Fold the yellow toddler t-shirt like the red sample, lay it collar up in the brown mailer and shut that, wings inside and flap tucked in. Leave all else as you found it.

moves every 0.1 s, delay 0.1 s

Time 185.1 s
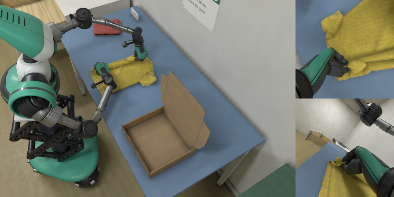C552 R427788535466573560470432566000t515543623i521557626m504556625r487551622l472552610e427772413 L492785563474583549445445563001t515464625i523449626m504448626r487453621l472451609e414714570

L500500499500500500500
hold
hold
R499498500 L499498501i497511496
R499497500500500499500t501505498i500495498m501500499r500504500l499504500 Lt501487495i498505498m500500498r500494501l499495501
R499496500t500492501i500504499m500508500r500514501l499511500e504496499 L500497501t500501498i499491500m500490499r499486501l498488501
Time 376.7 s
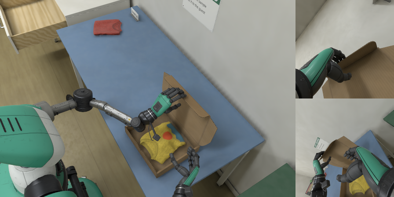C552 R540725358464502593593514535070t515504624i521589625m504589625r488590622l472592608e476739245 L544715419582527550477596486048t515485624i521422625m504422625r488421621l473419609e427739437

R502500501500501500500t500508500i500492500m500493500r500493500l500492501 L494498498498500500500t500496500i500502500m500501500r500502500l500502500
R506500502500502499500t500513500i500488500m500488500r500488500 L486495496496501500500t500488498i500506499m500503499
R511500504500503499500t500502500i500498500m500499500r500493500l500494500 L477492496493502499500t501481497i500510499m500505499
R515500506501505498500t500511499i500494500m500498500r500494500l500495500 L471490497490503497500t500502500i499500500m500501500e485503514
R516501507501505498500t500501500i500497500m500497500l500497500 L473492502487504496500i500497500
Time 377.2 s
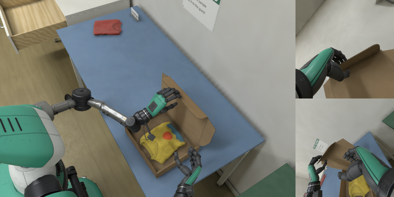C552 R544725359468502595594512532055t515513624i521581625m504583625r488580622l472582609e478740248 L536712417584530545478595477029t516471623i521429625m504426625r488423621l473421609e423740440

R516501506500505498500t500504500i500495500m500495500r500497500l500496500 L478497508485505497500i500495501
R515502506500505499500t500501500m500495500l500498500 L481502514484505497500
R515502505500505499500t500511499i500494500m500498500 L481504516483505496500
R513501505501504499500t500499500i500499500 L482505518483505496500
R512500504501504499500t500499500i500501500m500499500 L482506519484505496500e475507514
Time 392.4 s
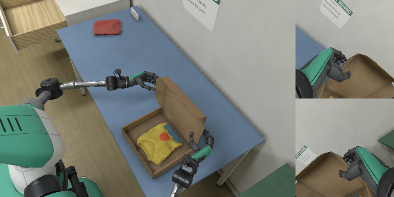C552 R562728381495518598599491507040t515519624i520575626m504574625r488575622l473577609e491739266 L517728453586518452450509414040t515480624i521426626m504426625r487425621l472423609e381742460

R503498496497490501500 L498499502501511504500
R502498498497489501500 L499499502501511504500
R501498498497489500500 L498499505500509503500
R501498499497491500500 L498499505500508503500
R501498499498492501500 L499498504500508503500e503485501
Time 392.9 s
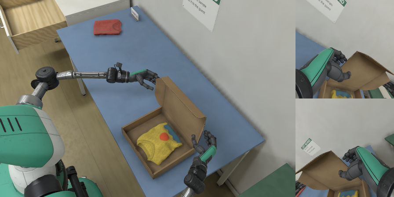C552 R563728379478523595597493525040t515519624i520575626m504574625r488575622l473577609e492737269 L516728454575522438435507424040t515480624i521426626m504426625r487425621l472423609e380727464

R501498499498492501500 L500498501501508503500e505496500
R502499499498492501500 L500497501500508502500
R503499498496490501500 L499498502500511504500
R504497498495486502500 L499497504500515505500
R503497498495485502500 L499497504501516505500
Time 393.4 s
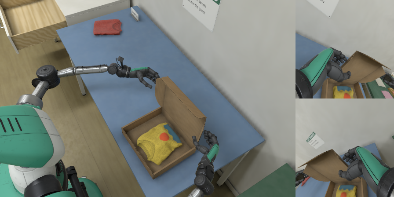C552 R564727378463526589592496539040t515519624i520575626m504574625r488575622l473577609e494738275 L515727455564526428425503434040t515480624i521426626m504426625r487425621l472423609e383726464

R503498499495486502500 L500498503500514504500
R502498499496489501500 L500498502500511503500
R501498499497492501500 L500498501500508502500
L499498501
R500499500499498500500
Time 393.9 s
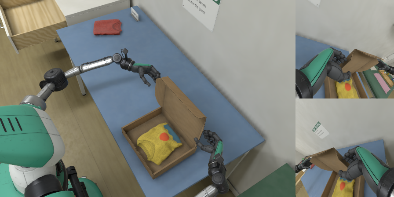C552 R564727377443531576581503559040t515519624i520575626m504574625r488575622l473577609e498731289 L514727457544530415412497453040t515480624i521426626m504426625r487425621l472423609e392729461

hold
hold
R498500500 L500500498500501500500
R496500500 L499500497
R495499501 L498500495
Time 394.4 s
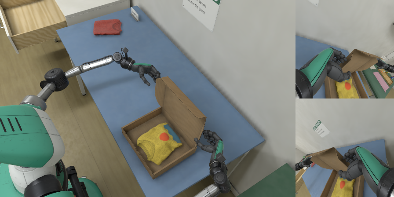C552 R564727377443531576580503560040t515519624i520575626m504574625r488575622l473577609e498731289 L514726456543530415411497454040t515480624i521426626m504426625r487425621l472423609e392729461

R494499501 L498499494
R492499502e498502491 L498499492
R491500502e498502489 L498500491
R491500502i501500500 L498500491
R491500502 L498500491
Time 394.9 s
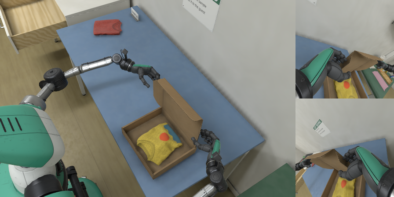C552 R561726378443532576580503559040t515519624i520575626m504574625r488575622l473577609e498732286 L513726453543530415411498454040t515480624i521426626m504426625r487425621l472423609e390729462

R492500502501500500500i501499500 L499500491i501500500
R492500502 L499500491
R491500503 L499500491
R491500503 L499500491
R491501503 L499501491
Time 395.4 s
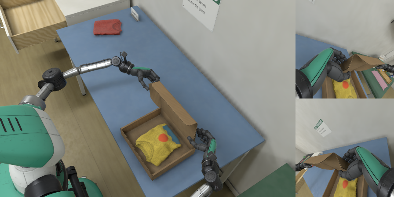C552 R556727379443531576580502559040t515519624i521574626m504574625r488575622l473577609e497734282 L513726449543530415411498454040t515480624i522426625m504426625r487425621l472423609e388729462

R492500503 L499501491
R492500503 L499500492i499500499
R493501502i499500499 L499501493
R495501501i499500500 L499501494i499500500
R497500500 L499501496
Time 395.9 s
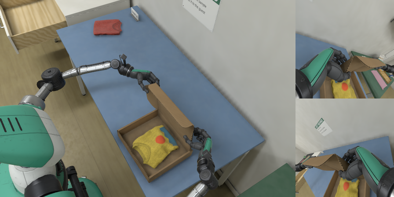C552 R553727380443531576580502560040t515519624i521574625m504575625r488575622l473577609e496735280 L512727445543530415411498454040t515480624i521425625m504426625r487425621l472423609e387729463

R498500500
hold
Rm500499500r500499500 L500499499
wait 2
R502499496t500494500i500506500m500505500r500505500l500505500 L497499503t500506500i500494500m499493500r500494500l500494500
R504498491t500486500i500512500m500513500r500509500l500511500 L494499507t500512500i500489500m499486500r500488500l500489500
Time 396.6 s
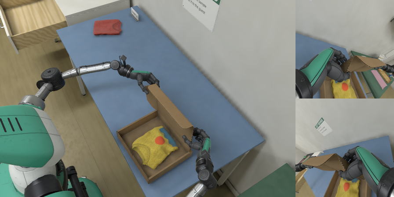C552 R552727380443531576580502560042t515518624i521575626m504575625r488576622l473578609e496735279 L512727445543530415411498454042t515481624i521424625m504425625r487424621l472422610e387729463

R507498486t500482500i500516500m500515500r500517500l500514499 L490498512500499501500t500517500i500484500m500481500r501485500l500485498
R508498482500501501500t500485500i500515500m500519500r500516500l500511498 L487498515t500515500i500486500m500485500r500485500l500488497
R510497479499502503500m500510500 L484497518498498502500t500510500m501492500
R510497477499503504500m500504500r500504500l500503499 L483498519497497502500m500498500r500495500l500496499e483495502
R509496477499504505500 L483497518496496503500e482492502
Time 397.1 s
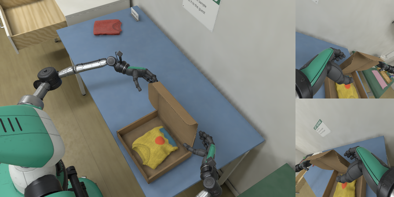C552 R556727372443530577581505558080t515500624i521594626m504596625r487595622l473593607e496735277 L506726451545530416412495452079t515500624i521407625m504405625r487406622l472405607e383729463

R507496478498505506500 L483495515495495504500
R502495484497507509500m500499500l500501500 L485494507492493506500
R496494492497509512500 L488494499490491508500
R492492495497511513500l500501500 L491492494489489509500
R490490495497511513500 L491491492490489509500
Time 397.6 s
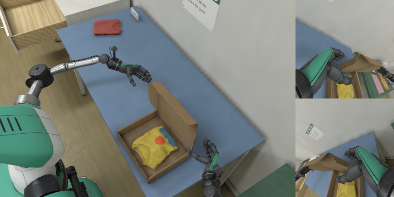C552 R557723364450524583586522545080t515499624i521594626m504595625r487595622l473595607e493732267 L499723455554523419422477442080t515501624i521406625m504405625r488405622l472404607e372723465

R488489494497511513500 L490488491490489508500
R487487495497510513500 L490487489489489508500
R485485495497510514500 L490485487489490509500
R485484495497510513500 L491485485489490509500
R485485495497509512500e493484484 L493485485491491508500
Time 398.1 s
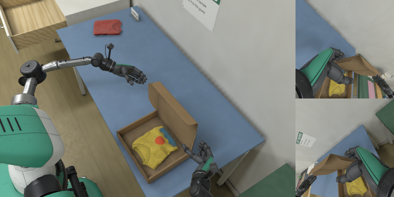C552 R551717362462518591585544527080t515499624i521594626m504594625r487595622l473595607e489726257 L495716450565517426438455435080t515501624i521406625m504405625r488405622l472404607e365717464

R486486496497507510500 L494487486492492506500
R489489497498505507500 L496490488494494505500
R493493499499504505500 L498493492496496503500
R496497499 L499496495498498502500
R499499500
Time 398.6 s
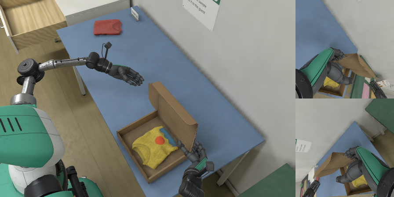C552 R546712361469516594582555518080t515499624i521594626m504594625r487595622l473595607e487722253 L493712445571516432449445434080t515501624i521406625m504405625r488405622l472404607e364715464

hold
hold
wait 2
Lt505497501i501496499
Lt532478500i502486496m500491500r500496500
Lt554452487i504466485m500474498r499484498l498494497
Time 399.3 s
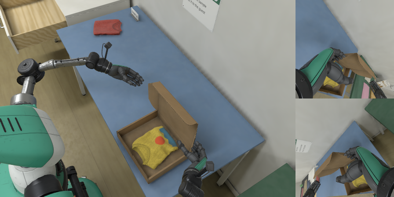C552 R546712361468516594582555518080t515499624i521594626m504594625r487595622l473595607e487722253 L493712445571516432449445434080t518499625i521404625m504405625r488405622l472404607e364715464

Lt551428468i505459477m500459490r497465488l494486492
Lt518420454i504466477m501457482r496459480l491480486
Lt487437460i502483485m501468480r497474485l491482485
Lt482467479m501485488r498489491l494486486
Lt486487493i500498497m500492492r498492492
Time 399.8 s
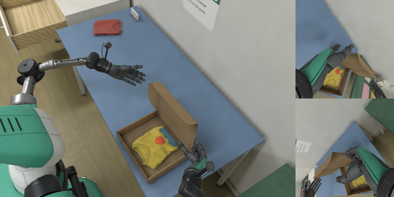C552 R546712361468516594582555518080t515499624i521594626m504594625r487595622l473595607e487722253 L493712445571516431449445434038t571409582i526359600m504355610r484363605l464385594e364715464

Lt494496498r499493493
Rt505503501i501503499m500501500 Ll499499498
Rt532521500i502516495m500509500r500504500l499502499 Lt497499500
Rt554548487i503530488m500526497r499515498l497507497
Rt552571468i504540478m500548485r497535488l493516491 Lt501500500
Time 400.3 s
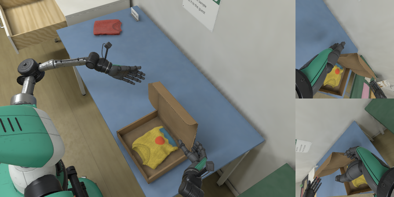C552 R546712361468516594582555518078t533509626i522603623m504600626r487597622l473595607e487722253 L493712445571516432449445434029t555396575i526357597m504347602r482355597l460378585e364715464

Rt519580454i504533477m501543482r496541480l490521486 Lt501500500
Rt489563459m501527484r497527485l491519484
Rm500510491r498511492l493516484
Rt486513493i501503496m500507493r499508492 Lt499500500
Rt493504499l498505494 Lt501500500
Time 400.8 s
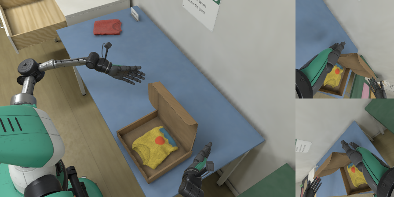C552 R546712361468516594582555518030t562600576i526642599m504648607r483638604l462618591e487722253 L493712445571516432449445434030t556396575i526357597m504347602r482355597l460377585e364715464

R499500501i500501499 L501500499t499500500
R498500503 L502500498
R497501506 L504501496t499500500
R496501508 L505502494
R495501509 L506502492
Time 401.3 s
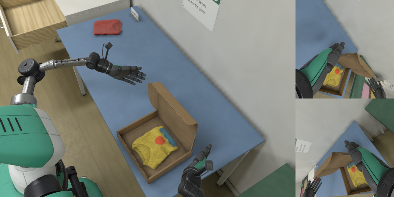C552 R545713363468516594582555518029t555604575i527644597m504653602r483645597l460623585e487722254 L494712444571516431449445434030t555396574i526357597m504347602r482355597l460377585e366715464

R495501510 L507502491
R494502511 L508502490
R494502511 L508502490
R494501511 L507501490
R493501511 L506501490e507496500
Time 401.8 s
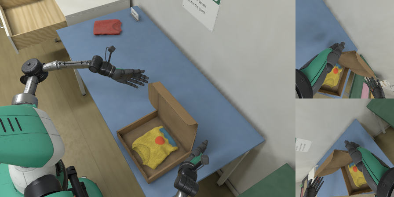C552 R543714368468516594582555518029t555604575i527644597m504653602r483645597l460623585e488722255 L498713440571516431449445434030t555396574i526357597m504347602r482355597l460377585e369716465

R493501511 L506501490
R493500510 L506500489
R493501510 L506501489
R492500509 L506500489
R491500508 L504500489
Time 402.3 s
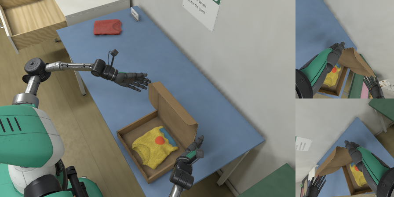C552 R540714373468516594582555518029t555604575i527644597m504653602r483645597l460623585e489723257 L501714434571516431449445434030t555396574i526357597m504347602r482355597l460377585e373715465

R489500506r499500499 L501500487
R487500505 L499500487
R488500506r499499501 L500500487
R489500507 L502500487
R490500509 L504500487m500502502
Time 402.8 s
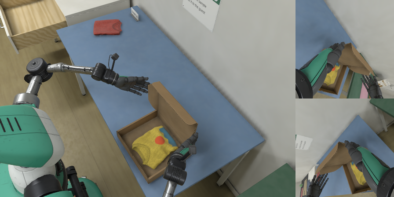C552 R534714377469516594582555518030t555604575i527644597m504653602r482647594l460623585e490722258 L502714428571516432449445434031t555396574i526357597m504345600r482355597l460377585e376714465

R491500509r500497504 L504500488m500503503
R492500508r500496504 L504500489m500503504
R493500507r500496504 L504500491
R494500506i500501499 L504500492i500501501
R496500505i500499500m499498503r501498503 Lm499504505
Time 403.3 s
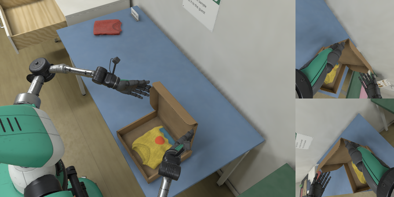C552 R531714380469516594582555517031t555604575i527644596m505655600r482644598l460623585e490722259 L504714423572516432450445433031t555396574i527356596m505345600r482355597l460377585e379714465

Rm499497504r501498502 L501500497i500501502
Rm499496505r501499501
Rm499497503r501500500 Li500502502
Ri500500501m499497504 Li500502503m499505506
R497500501m499496505 L499500497
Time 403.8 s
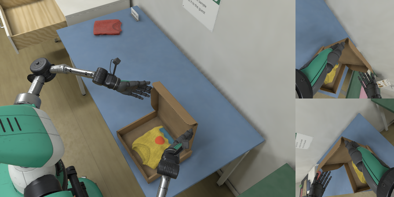C552 R530714381469517594582555517031t555604575i527644595m505655600r482642600l460623585e490722259 L504714422572517432450445433031t555396574i527356596m505345600r482355597l460377585e379714464

R495501499i500499502m498495505r500502499 L497501495i500502502
R492502497i500497503m498496504r500502498 L494502493i500501501m499505505
R489503496i500498502m498496504 L492503491
R486504495500498501500i500498502m499495506 L489503490i500501501
R484505494i500498503m499494507 L488504489i500501501
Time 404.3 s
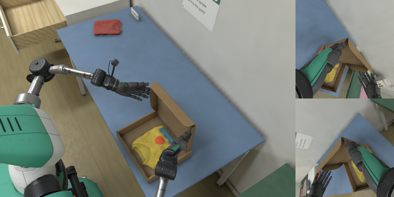C552 R528715380470517594582554517031t555604575i527644596m504655600r482645598l460623585e489722257 L502715421572517432450445433030t555396574i527356597m504346602r482355597l460377585e378715465

R484506494 L487505489
R484506493i500497503m499494506 L487506489i500502501e490498500
R485507493i500498502 L487507489498501501500m500504504
R485507493500498502500m499495505 L487507489
R485507493 L488507489i499502503
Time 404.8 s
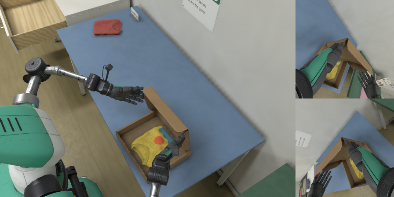C552 R520718375469517594582555517029t555604575i527643597m504652603r482645597l460623585e485722250 L495718416572517433450444433029t555396574i527357596m504347602r482355597l460377585e372715465

R486508493500499502500i499499501m499496504 L488508490499502501500i500502502
R487509492m500501499 L488509492i500500501m500499500
R488509492i499501499m501504496 L487509493499501501500i500498499m500497497
R488509492499499501500m501505495 L488510493i500498498m500497497
R489509492i500501499m501503497 L488510492499500501500
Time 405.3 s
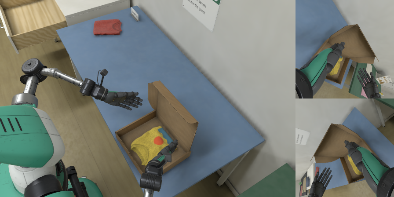C552 R514723372468516593581556518028t555604575i526643598m504651604r482645597l460623585e480722245 L488722411571517431450443435029t555396574i527356597m504348604r482355597l460377585e367716465

R490510492499500501500 L489510493
R489511493500500501500 L489510493i500501500
R489511493500500501500 L489511493499500501500i500501500
R490512493499500501500 L490512493i500501500
R490512494499500501500 L491512494i500496494
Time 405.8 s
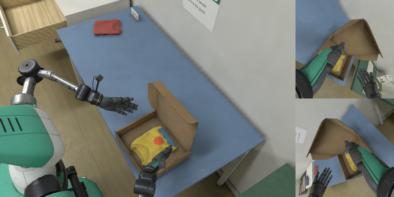C552 R509728368468517593580558517030t555604575i526643597m504653602r482645597l460623585e476721241 L483727408571517431451442435028t555396574i526361602m504347602r482355597l460377585e364717464

R491513494499500501500 L491513494500500501500
R492513495 L492513495
R494512496499499501500 L493512495499500501500
R495510497 L495510497
R497507498500500501500 L497507498
